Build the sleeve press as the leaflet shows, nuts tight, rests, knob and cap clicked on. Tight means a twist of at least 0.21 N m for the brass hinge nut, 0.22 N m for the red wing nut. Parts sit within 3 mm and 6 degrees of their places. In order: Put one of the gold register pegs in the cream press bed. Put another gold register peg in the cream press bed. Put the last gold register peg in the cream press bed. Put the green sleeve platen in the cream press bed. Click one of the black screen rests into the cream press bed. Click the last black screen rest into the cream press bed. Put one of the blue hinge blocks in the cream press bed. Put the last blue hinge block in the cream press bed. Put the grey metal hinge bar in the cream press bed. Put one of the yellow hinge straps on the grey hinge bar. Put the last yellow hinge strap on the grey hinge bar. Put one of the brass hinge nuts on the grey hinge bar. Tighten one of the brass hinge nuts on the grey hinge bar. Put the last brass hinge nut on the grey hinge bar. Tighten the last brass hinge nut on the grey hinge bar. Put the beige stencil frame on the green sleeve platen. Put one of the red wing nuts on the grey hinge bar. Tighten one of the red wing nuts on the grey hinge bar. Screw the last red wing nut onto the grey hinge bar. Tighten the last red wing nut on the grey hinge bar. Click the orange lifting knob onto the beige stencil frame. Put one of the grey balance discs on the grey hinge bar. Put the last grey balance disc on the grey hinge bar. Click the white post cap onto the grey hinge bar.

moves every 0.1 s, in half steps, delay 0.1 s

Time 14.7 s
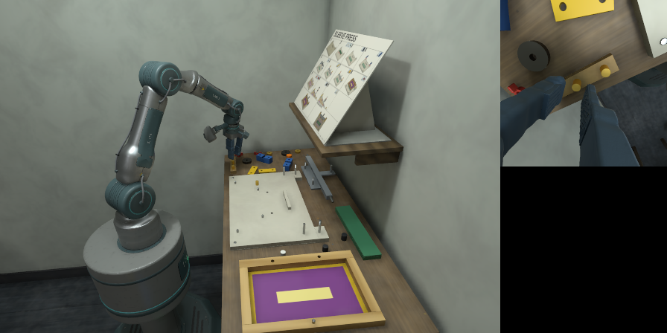C528 R469657569490599508435500424026e424546498

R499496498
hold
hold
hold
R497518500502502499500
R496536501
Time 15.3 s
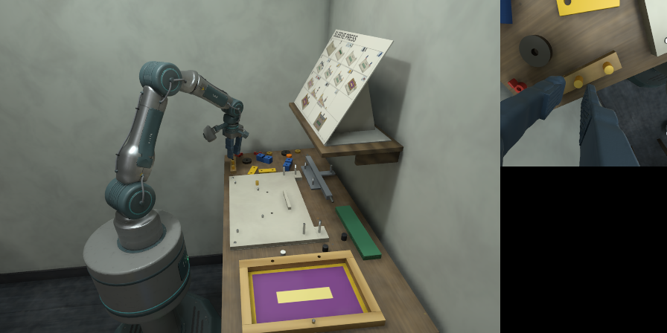C528 R469657569490599509435500424026e425547498

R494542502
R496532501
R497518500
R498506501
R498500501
